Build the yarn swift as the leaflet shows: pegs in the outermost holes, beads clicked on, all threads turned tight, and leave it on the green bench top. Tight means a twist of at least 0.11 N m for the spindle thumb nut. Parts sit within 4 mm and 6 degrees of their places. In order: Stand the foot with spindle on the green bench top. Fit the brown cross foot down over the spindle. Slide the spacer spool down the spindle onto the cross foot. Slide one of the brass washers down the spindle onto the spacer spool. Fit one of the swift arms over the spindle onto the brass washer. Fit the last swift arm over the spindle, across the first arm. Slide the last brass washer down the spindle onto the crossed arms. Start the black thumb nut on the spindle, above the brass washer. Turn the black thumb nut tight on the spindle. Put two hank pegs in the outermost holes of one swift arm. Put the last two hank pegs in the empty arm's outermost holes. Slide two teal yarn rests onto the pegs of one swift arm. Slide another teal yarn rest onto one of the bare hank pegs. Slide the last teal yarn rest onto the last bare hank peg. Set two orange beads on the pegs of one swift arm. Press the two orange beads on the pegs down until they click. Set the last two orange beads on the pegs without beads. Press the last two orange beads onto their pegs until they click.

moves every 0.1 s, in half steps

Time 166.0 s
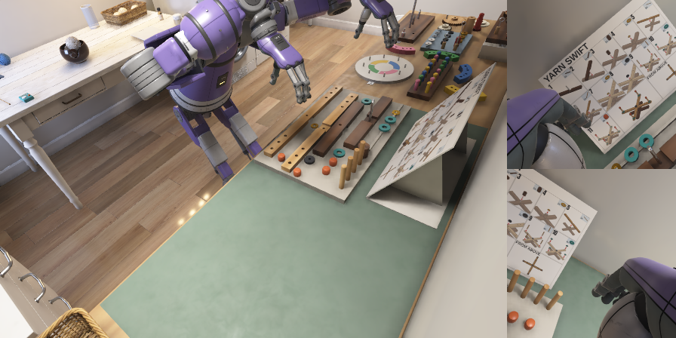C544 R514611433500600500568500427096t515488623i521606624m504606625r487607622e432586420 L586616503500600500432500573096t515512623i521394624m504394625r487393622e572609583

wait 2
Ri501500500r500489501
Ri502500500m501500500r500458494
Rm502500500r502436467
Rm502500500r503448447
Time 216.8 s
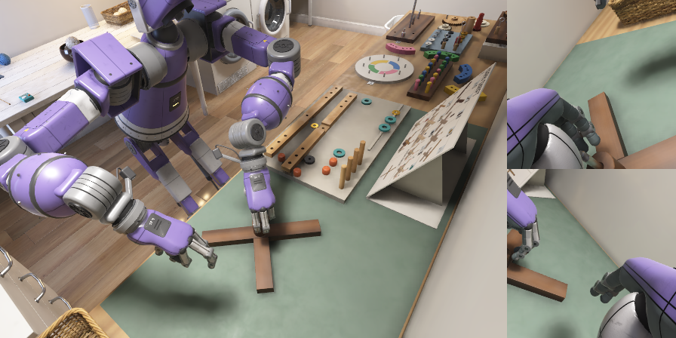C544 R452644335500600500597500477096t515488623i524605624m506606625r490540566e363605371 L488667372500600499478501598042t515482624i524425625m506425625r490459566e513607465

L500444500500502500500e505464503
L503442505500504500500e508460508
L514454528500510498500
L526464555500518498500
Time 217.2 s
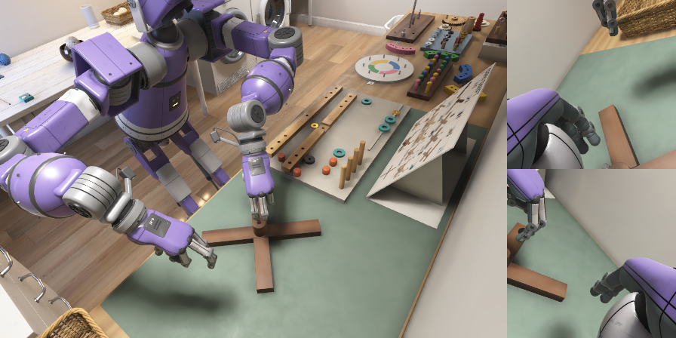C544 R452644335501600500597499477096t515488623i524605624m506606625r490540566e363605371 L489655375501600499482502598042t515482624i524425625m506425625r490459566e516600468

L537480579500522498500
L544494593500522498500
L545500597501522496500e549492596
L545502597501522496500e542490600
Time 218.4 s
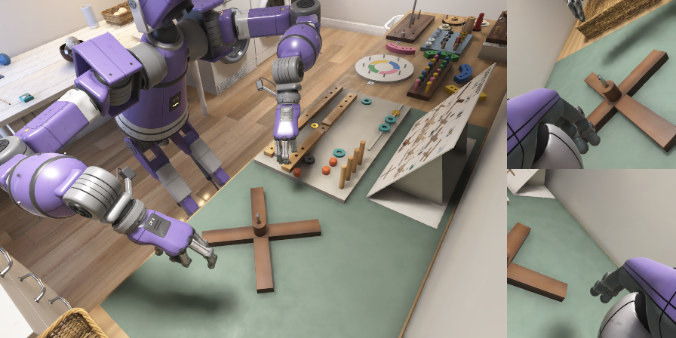C544 R452644335500600500597500477096t515488623i524605624m506606625r490540566e363606371 L509653417505600498516501599042t515482624i524425625m506425625r490459566e534598512

hold
Lt499503501i499496501m500504499
Lt499513502i497486502m499519488
Lt499523500i495479500m499527471
Lt500526498i494478498m500526456
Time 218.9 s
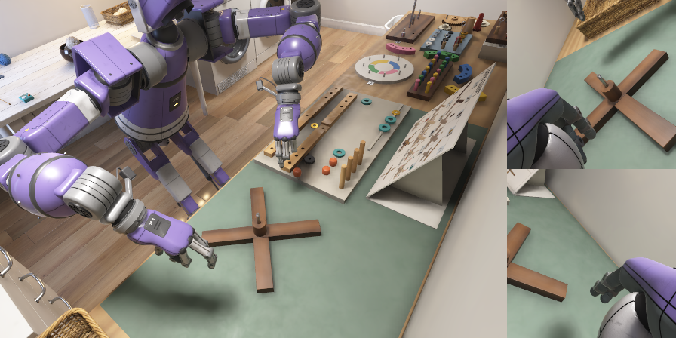C544 R452644335500600500597500477096t515488623i524605624m506606625r490540566e363606371 L509653417505600498516501599055t514498626i520408627m505449605r490459566e533597512

Lt501519497i494483497m501514466
Lm501502481
Lm501501494
Lm500500495
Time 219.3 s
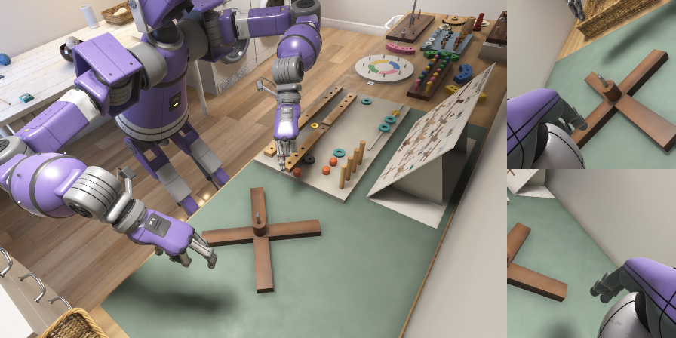C544 R452644335500600500597500478096t515488623i524605624m506606625r490540566e363606371 L509653417505600498516501599072t515512623i515395624m506456577r490459566e533597512

L503502505500502500500t500498501i500507502
L512508526500508498500t500492501i500513501
L525516551500512498500t500489501i500516498
L535522576499518498500t500487501i500512495
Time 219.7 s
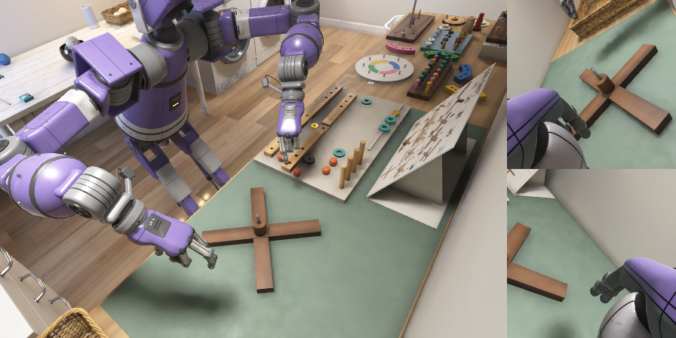C544 R452644335501600500597500478096t515488623i524605624m506606625r490540566e363606371 L512655424506600498523501597056t515505624i515410624m506456574r490459566e534599518

L542526592499522498500i500510487e492514595
L545528597499524498500t500495499i501511485e485510597
L548528602501526496500t500499497i501510488
L546528599501526496500t500495493i500503494
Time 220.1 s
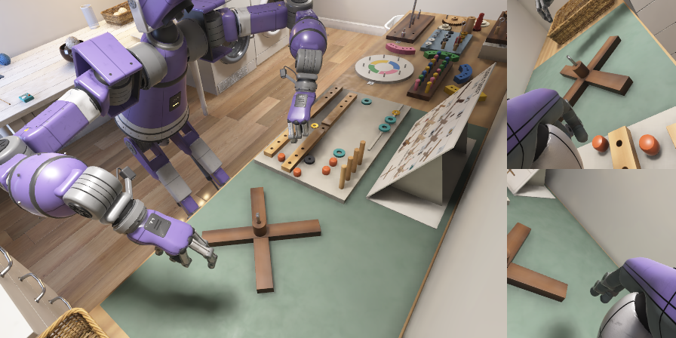C544 R452644335501600500597500478096t515488623i524605624m506606625r490540566e363605371 L521660443508600495538501593042t515497624i516423609m506456574r490459566e531602539

L546528599499526496500t500490486i500503498
L547528597499526496500t500489484i500503500
L548530600501526496500t500490487
L546530599501524496500t499498501i500503500
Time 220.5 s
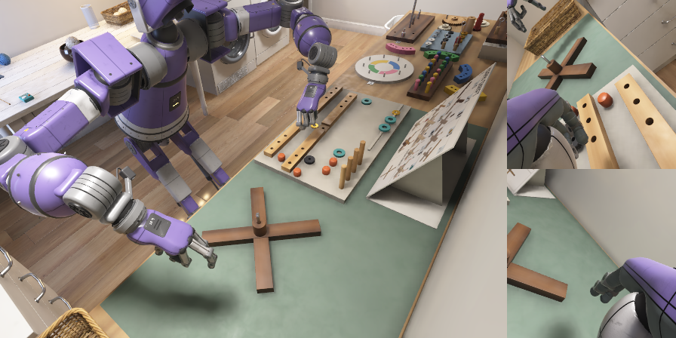C544 R452644335501600500597500477096t515488623i524605624m506606625r490540566e363605371 L532667467509599493556501583027t516483608i516427608m506456574r490459566e524605556

L545528597499524496500t500492500i501510497m500500498r500500498
L537522579499522496500t501498498i500499500m501500500r500500501
L529516560500516498500t501500495i500497500m500500501r500500501
L517510533
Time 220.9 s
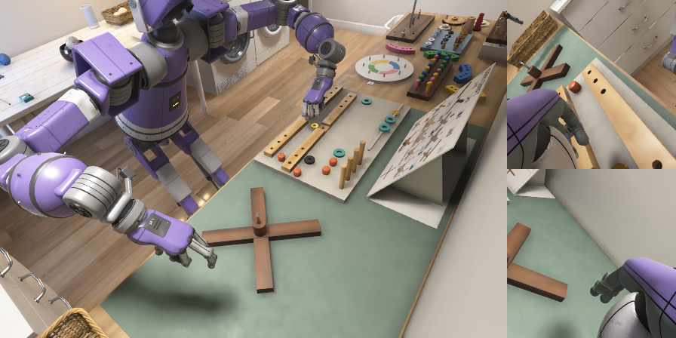C544 R452644335501600500597500477096t515488623i524605624m506606625r490540566e363605371 L539671482510599490567500575023t516480607i517428607m506457574r490460566e519605564

L507504512502504499500t500500499
Lt500498500
L500500498500500500500
hold
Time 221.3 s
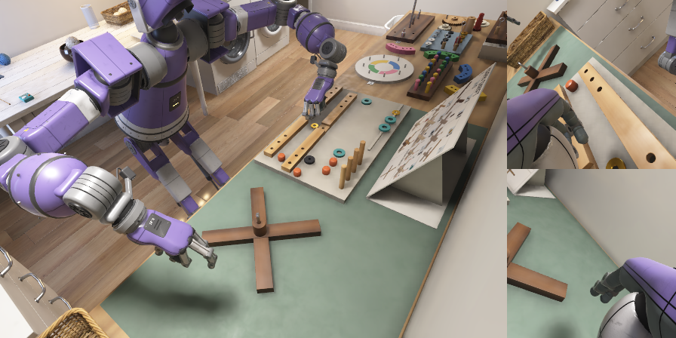C544 R452644335500600500597500477096t515488623i524605624m506606625r490540566e363605371 L540672483510599491568500574024t516480606i517426607m506456575r490459566e518606564

hold
L496520501
L493538503e503502497
L498546501e506504491
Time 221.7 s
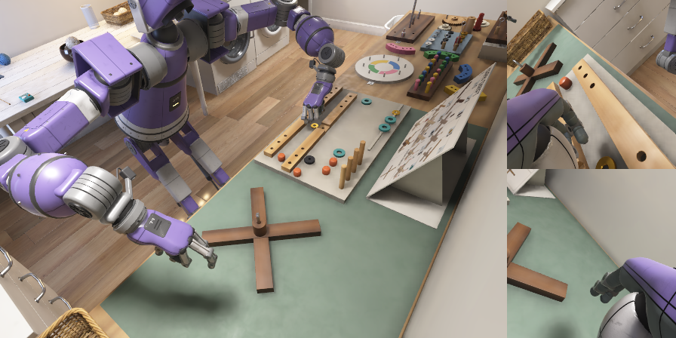C544 R452644335500600500597500478096t515488623i524605624m506606625r490540566e363606371 L539677483510599491568500574024t516480606i517426607m506456575r490459566e519606564

L502544499
L503536497
L501524496
hold
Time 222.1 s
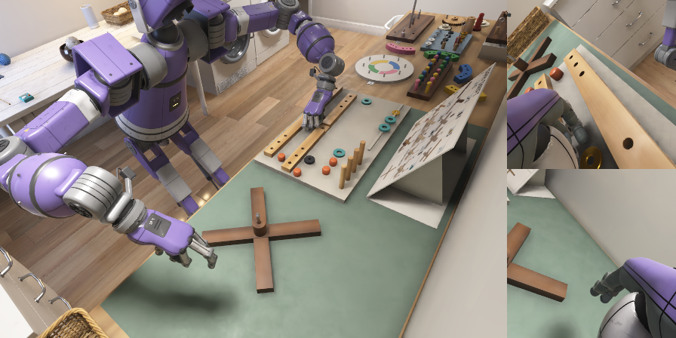C544 R452644335500600500597500477096t515488623i524605624m506606625r490540566e363606371 L540684483510599491568500574023t516480606i517427607m506456575r490459566e520608561

hold
Lt500499500i500502501
Lt500497500i500504501
hold
L501504502t501495500i500504501
